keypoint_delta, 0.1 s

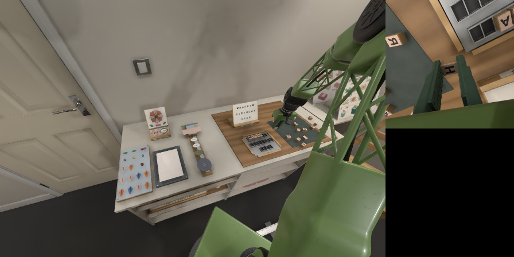R 547 620 591, 0 100 0, -100 0 -2, 23. Base. Camera 687, 0 73 69, 100 0 0

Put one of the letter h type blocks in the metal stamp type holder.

R486500494476500506524500494 B500500500
